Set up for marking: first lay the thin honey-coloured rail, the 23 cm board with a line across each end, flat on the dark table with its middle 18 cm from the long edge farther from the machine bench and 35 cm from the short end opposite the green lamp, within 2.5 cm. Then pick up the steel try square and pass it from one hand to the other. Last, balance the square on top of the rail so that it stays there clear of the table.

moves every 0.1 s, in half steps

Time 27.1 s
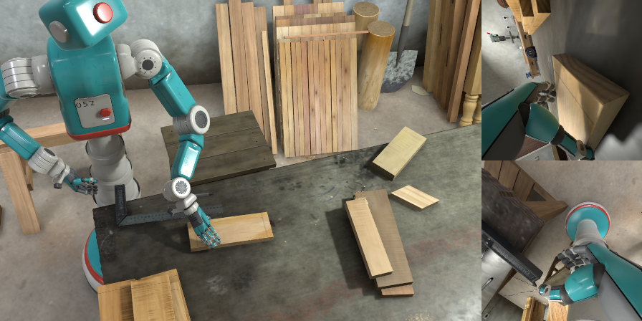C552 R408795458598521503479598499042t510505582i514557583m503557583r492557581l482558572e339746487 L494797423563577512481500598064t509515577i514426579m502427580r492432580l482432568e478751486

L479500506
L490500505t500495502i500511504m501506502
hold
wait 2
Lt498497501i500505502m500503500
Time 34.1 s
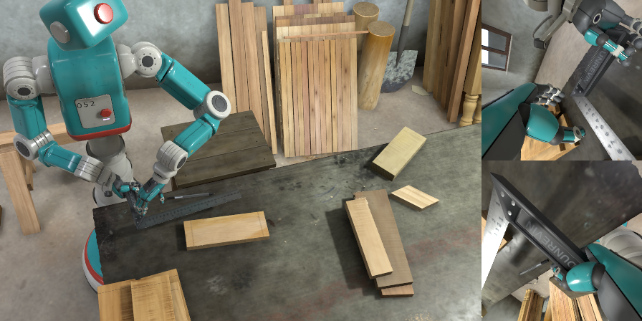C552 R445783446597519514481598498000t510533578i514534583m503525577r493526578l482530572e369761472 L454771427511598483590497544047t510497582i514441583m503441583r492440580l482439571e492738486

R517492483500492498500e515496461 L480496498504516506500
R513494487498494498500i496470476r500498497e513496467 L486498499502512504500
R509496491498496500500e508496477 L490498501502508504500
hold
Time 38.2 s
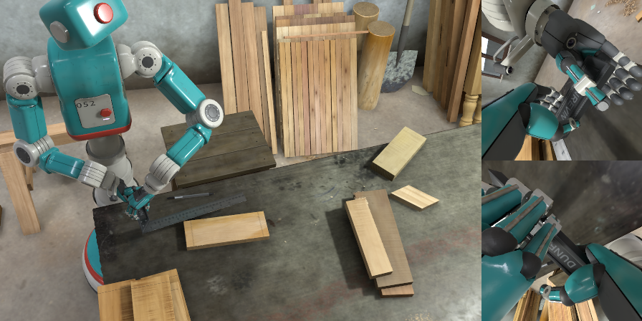C552 R447782443596519518481598497042t510505582i514557583m503556582r492557580l482558572e372760465 L446781429503599489593501538024t510487582i513454583m502453582r491454581l482458572e487743484

R476500498 L518498497
R458498497 L535500495500498498500
R444496496 L549500492498498498500
R434494493 L561500489496498498500
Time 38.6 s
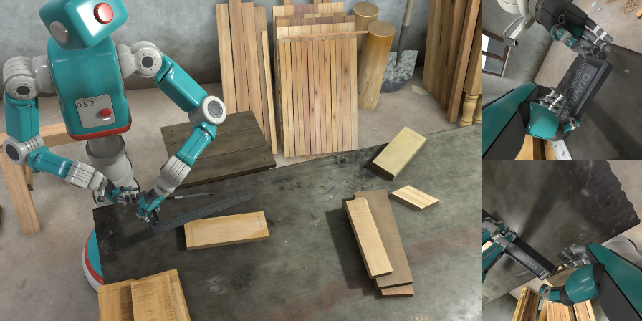C552 R438781442596519518481598497042t510505581i514557583m502556582r492557580l482558572e365759466 L454782427504599489592501539024t511487582i513453583m501454582r491454580l482458572e489741485

R427488490 L571502488498496496500
R425480490 L577502486498496496500
R429476490 L579502486498496496500
R437476491 L573504488496498496500
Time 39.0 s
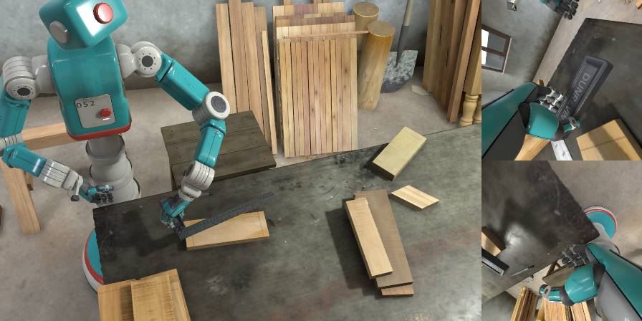C552 R423777440596519518481598497042t510505581i514557583m502556582r492557580l482558572e351755466 L471783424506599487591500541024t511487582i513453583m501454582r491454580l482458572e491738485

R443476489 L565508489498498496500
R450478492 L555514490498498498500
R458480495 L545520494498498498500
R466484495 L532520497
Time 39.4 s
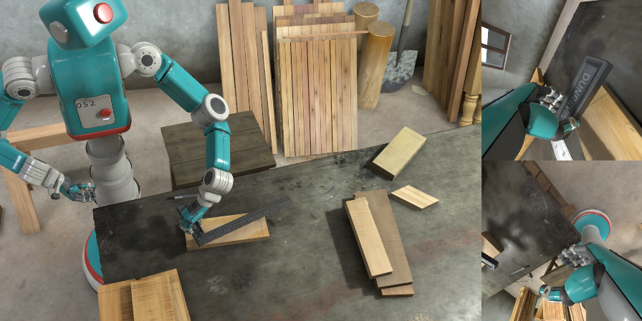C552 R413773438596519518481598497042t510505581i514557583m502556582r492557580l482558572e342749467 L482787422507599486591499542024t511487582i513453583m501454582r491454580l482458572e491738483

R474488496 L524518496500498498500
R482492499 L514512497
L506504500
hold
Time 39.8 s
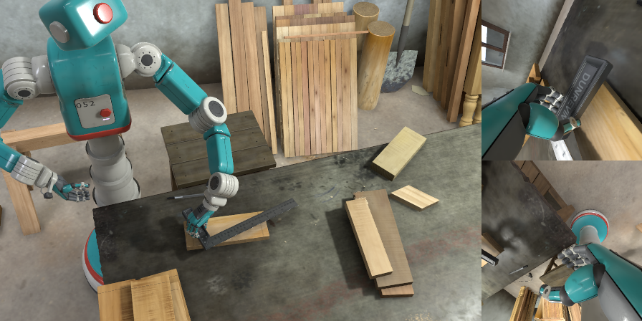C552 R410772437596519518481598497042t510505581i514557583m502556582r492557580l482558572e339746467 L485789421508599486590499543024t511487582i513453583m501454582r491454580l482458572e489739480

Lt504456468m502513495
hold
hold
hold
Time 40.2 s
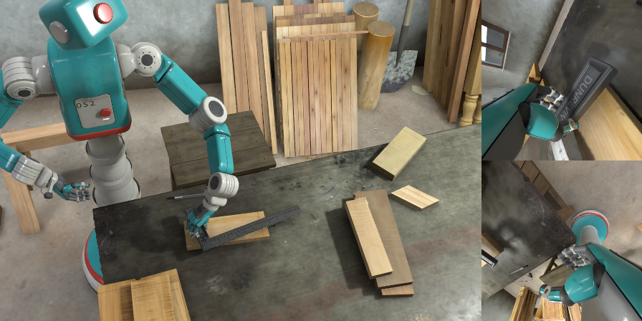C552 R410772437596519518481598497042t510505581i514557583m502556582r492557580l482558572e339746467 L485789421508599486590499543024t507487582i514454583m503453583r491452581l482458572e489739480

L498496504
R498498502
hold
hold
L498498502
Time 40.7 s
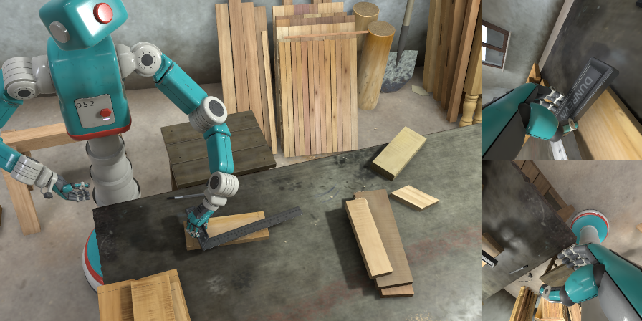C552 R410772437596519518481598497042t510505581i514557583m502556582r492557580l482558572e339746467 L485789421508599486590499543024t507487582i514454583m503453583r491452581l482458572e489739481

L498502504498498500500
L500506504498494502500t510456469i499526487r501509497
L500508504500494504500
L498510502500494504500
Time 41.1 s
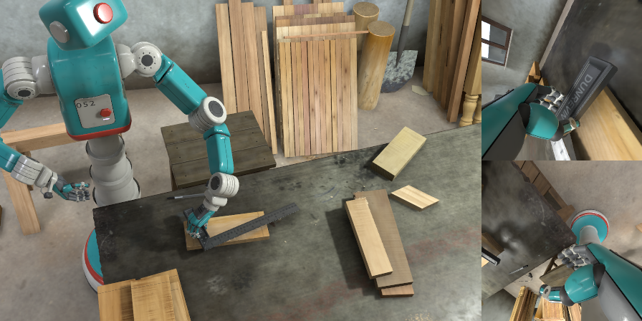C552 R410772437596519518481598497042t510505581i514557583m502556582r492557580l482558572e339746467 L485791422506599486589501546024t510487582i515454583m503453583r492453580l482458572e489739481

L500510502500494504500
L500508504
L498508504500498502500t506456468r500507498
L498508502
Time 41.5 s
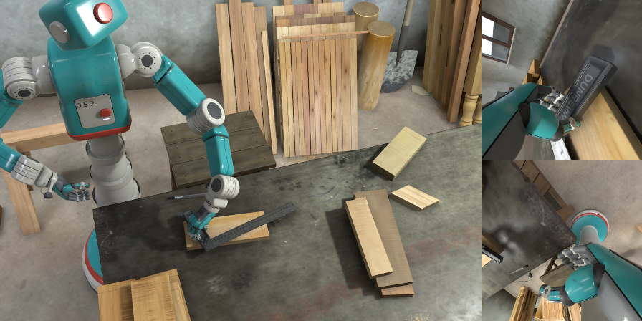C552 R410772437596519518481598497042t510505581i514557583m502556582r492557580l482558572e339746467 L485794422504599486587503549024t510487582i515454583m504453583r492453580l482458572e488740481

L498508502
hold
L498498502
hold
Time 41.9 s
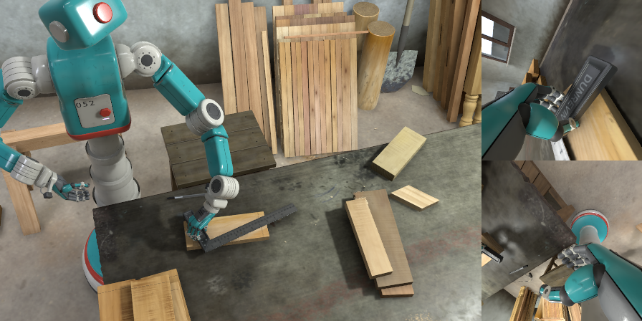C552 R410772437596519518481598497042t510505581i514557583m502556582r492557580l482558572e339746467 L485794422505599486587503549024t509487582i515454583m504453583r492453580l482458572e487741480

L500498502
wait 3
Lt504466484i499518493m500509497r500505499
Lt501491498i500505499m500502499r500501500
Lt500502500i500499500m500499500r500499500l500498500
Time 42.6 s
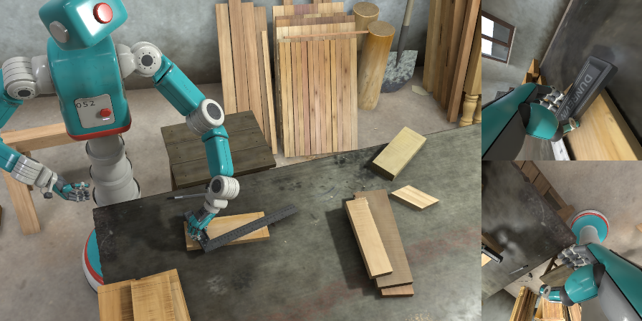C552 R410772437596519518481598497042t510505581i514557583m502556582r492557580l482558572e339746467 L485794422505599486587503549025t510487582i515453583m504452583r492452580l482458572e487741480

Lt500504500i499497500m500497500r500497500l500496500
Lt500507499i500494500m500494500r500493500l500491500
Lt500512499i499485499m500486500r500487500l499484500
Lt500508500i499490500m499491500r500491500l500487499
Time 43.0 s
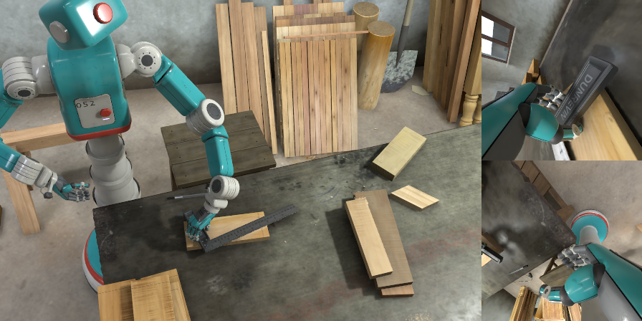C552 R410772437596519518481598497042t510505581i514557583m502556582r492557580l482558572e339746467 L485794422505599486587503549039t510495582i515446583m504446583r491445581l481448573e487741480

Lt500503501i499495500m499495500l501492499
L498494502l501498499
L498480504t500498500
L498464506
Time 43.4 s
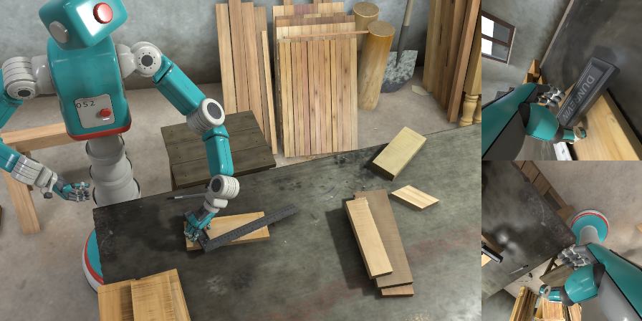C552 R410772437596519518481598497042t510505581i514557583m502556582r492557580l482558572e339746467 L485792422505599486587503549048t510498582i514441583m503441583r491440580l482441572e488740481

L499446514
L500436526
L498434546
L499436562
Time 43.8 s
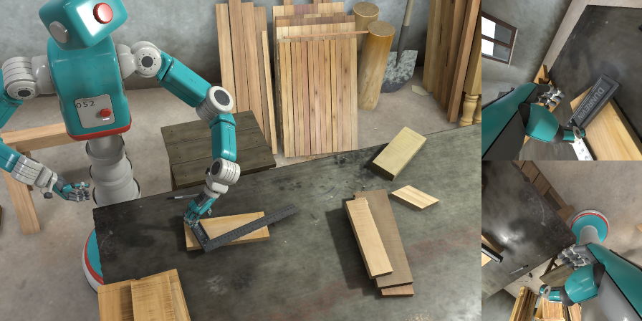C552 R410772437596519518481598497042t510505581i514557583m502556582r492557580l482558572e339746467 L485780427505599486587503549047t510497582i514441583m503441583r491440580l482442572e495735490

L499440566500500502500
L499448560
L500456554
L498462546
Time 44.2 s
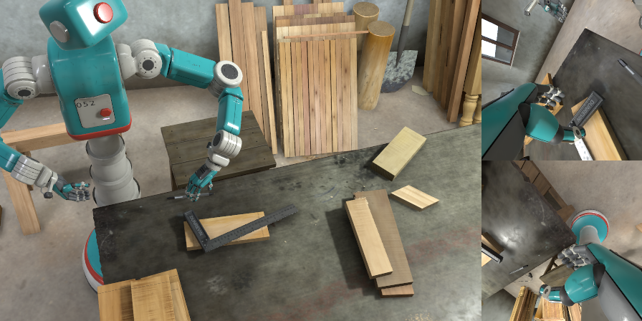C552 R410771437596519518481598497042t510505581i514557583m502556582r492557580l482558572e339746467 L486769440505599486587503549047t510497582i514441583m503441583r491440580l482442572e500724503

L497468538
L498476528
L499488516
hold
